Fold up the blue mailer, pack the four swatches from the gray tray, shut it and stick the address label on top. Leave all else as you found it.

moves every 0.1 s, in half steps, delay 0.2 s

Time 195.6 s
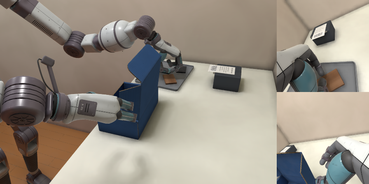C532 R482599378526564572594500467034t522530653i530585655m506585654e331547326 L531634497500600500400500492001t524460633i527432636m509446593e408611548

Lt500505500i499488500
Lt500509500i498486500
Lt500511500i498488499
Lt500511500i498489500
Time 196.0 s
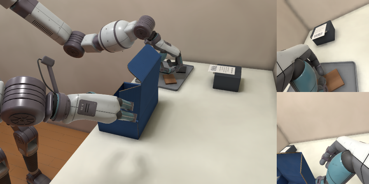C532 R482599378526564572594500467034t522530653i530585655m506585654e331548326 L531634497500600500400500492001t524458633i527428636m509446593e408611548

Lt500510500i499489500
Lt499511504i498489504
Lt497512510i497489509
L500498500t496511515i497491513
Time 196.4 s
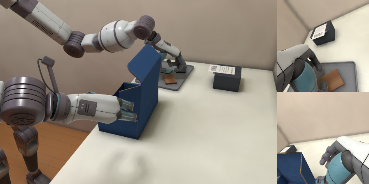C532 R482599378526564572594500467034t522530653i530585655m506585654e331548326 L531634497500600500400500492021t524471633i525413635m509446593e408611548

Lt498509513i498493512
Lt498504508
Lt500504503
Lt500501501
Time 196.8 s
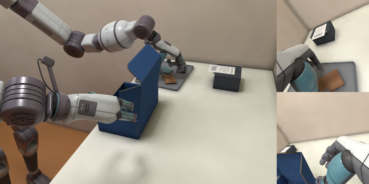C532 R482599378526564572594500467034t522530653i530585655m506585654e331548326 L531634497500600500400500492042t520485648i521399649m509446593e408611548

Lt501502500
Lt501499499
Lt499499500
L500498500
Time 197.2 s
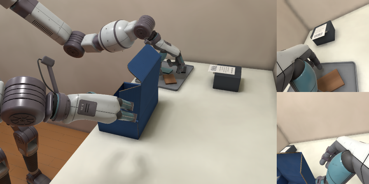C532 R482599378526564572594500467034t522530653i530585655m506585654e331548326 L531634497500600500400500492045t520487651i521398652m509446593e408611548

hold
L500498500
L500498500
L500496500
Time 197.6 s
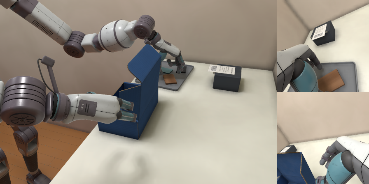C532 R482599378526564572594500467034t522530653i530585655m506585654e331548326 L531633497500600500400500492044t519487651i521398652m509446593e409611548

hold
L500498500
L500498500
hold
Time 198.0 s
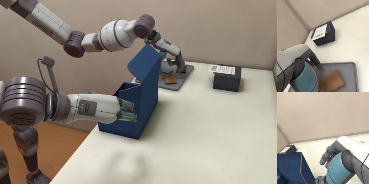C532 R482599378526564572594500467034t522530653i530585655m506585654e331548326 L531633497500600500400500492044t519487651i521398652m509446593e409611548

L500498500
L500498500
L500498500
L500498500
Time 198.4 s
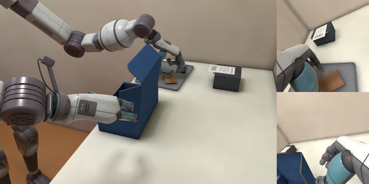C532 R482599378526564572594500467034t522530653i530585655m506585654e331548326 L531632497500600500400500492044t519487651i521398652m509446593e409611548

hold
hold
hold
L500508500
L498514501
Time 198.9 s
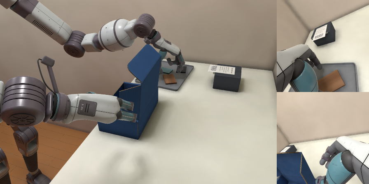C532 R482599378526564572594500467034t522530653i530585655m506585654e331548326 L531632497500600500400500492044t519487651i521398652m509446593e409611548

L498524501
L498528501
L498530501
L500528500
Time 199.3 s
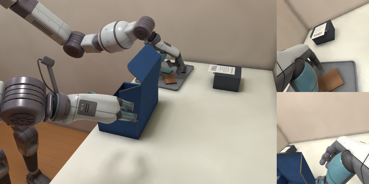C532 R482599378526564572594500466034t522530653i530585655m506585654e331548326 L531636498500600500400500492044t519487651i521398652m509446593e408612548

L500524500
L500518500
L500514500t503500500
hold
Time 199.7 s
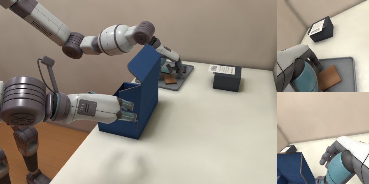C532 R482599378526564572594500467034t522530653i530585655m506585654e331547326 L531640498500600500400500492045t519487651i521398652m509446593e406613548

hold
Lt503500500
Lt502500499
R504500500
hold
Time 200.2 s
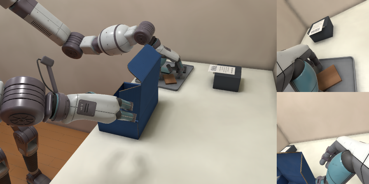C532 R481599378526564572594500467034t522530653i530585655m506585654e331548326 L531641498499600500400499492045t520487651i522398652m509446593e406613548

R504500500 Lt501498499i500499500
Lt499496499
L500512500t498496499
Lt497495499
L500516500t501497496i501503495
L500522500t504497491i502505492
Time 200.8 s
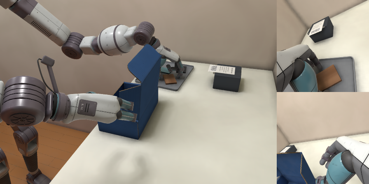C532 R482599378526564572594500467034t522530653i530585655m506585654e331548326 L531641498500600500400500492042t520484649i521398651m509446593e406613548

L500528500t505498491i502505492
L502528499t504497492i501504492
L499524498500500500500t503496492i502505492
Lt502495494i502506494
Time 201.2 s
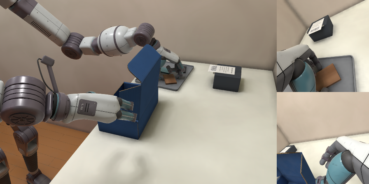C532 R482599378526564572594500466034t522530653i530585655m506585654e331548326 L531643498500600500400500492036t522480641i523402643m509446593e406614548

Lt501497498i500502499
Lt500500503i500502502m500500499
Lt499499503i500504502m500501496
hold
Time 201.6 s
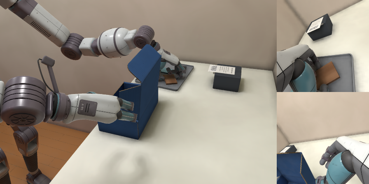C532 R482599378526564572594500466034t522530653i530585655m506585654e331548326 L531645498501600500400501492030t524476634i524406636m509446593e405614548

Lt500497499i501504498m500500496
Lt500497499m500500496
hold
Lm500500496
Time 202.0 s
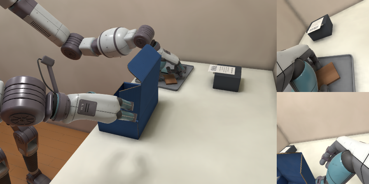C532 R482599378526564572594500466034t522530653i530585655m506585654e331548326 L531644497501600500400501491030t524477636i524406638m509447590e405614548

hold
Li500504500m500500496
hold
Lm500499498
